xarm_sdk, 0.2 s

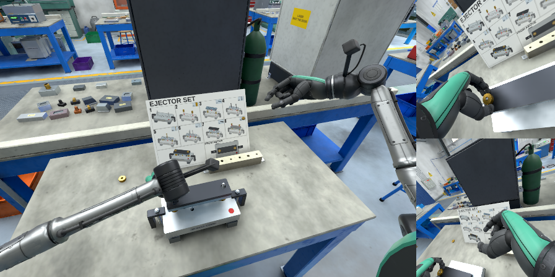R 517 -329 365, 6 84 -54, 100 -8 0, 16, tips 15 25 124, 15 68 125, 6 44 74, -10 40 66, -22 39 60. L 433 -5 146, 0 1 -100, -97 -23 0, 26, tips 15 -23 124, 23 -64 126, 6 -65 125, -10 -40 66, -21 -39 60. Base. Head -15 39. Camera 93 -22 638, 74 -20 -65, -26 -97 1
right.set_servo_cartesian([516.9, -329.4, 364.6, -179.7, -57.0, 85.3])
right.set_gripper_position(139)
right.move_thumb(14.8, 25.4, 124.0)
right.move_index(15.1, 68.2, 125.1)
right.move_middle(6.4, 43.9, 74.0)
right.move_ring(-9.7, 40.0, 65.8)
right.move_little(-21.6, 38.8, 59.6)
left.set_servo_cartesian([432.7, -4.6, 145.8, 179.9, 0.3, -76.7])
left.set_gripper_position(231)
left.move_thumb(14.8, -23.3, 124.4)
left.move_index(23.4, -63.7, 125.6)
left.move_middle(6.0, -65.1, 125.1)
left.move_ring(-9.9, -40.2, 66.1)
left.move_little(-21.4, -39.5, 59.6)
base.move(0.0, 0.0, 0.0)
head.move(-15.0, 39.1)

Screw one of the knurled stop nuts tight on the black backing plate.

right.set_servo_cartesian([517.2, -329.4, 364.4, -179.7, -57.0, 85.3])
right.set_gripper_position(137)
right.move_thumb(14.7, 25.5, 124.0)
right.move_index(14.5, 68.6, 124.8)
right.move_middle(6.3, 44.0, 74.3)
right.move_ring(-9.8, 40.2, 65.4)
right.move_little(-21.2, 39.3, 59.2)
left.set_servo_cartesian([432.9, -4.5, 145.8, 179.9, 0.3, -77.9])
left.set_gripper_position(191)
left.move_thumb(14.8, -23.7, 124.3)
left.move_index(23.5, -57.6, 125.6)
left.move_middle(6.0, -60.6, 125.1)
left.move_ring(-9.9, -40.5, 66.5)
left.move_little(-20.9, -39.7, 59.7)
base.move(-0.1, 0.0, 0.0)
head.move(-14.9, 39.0)
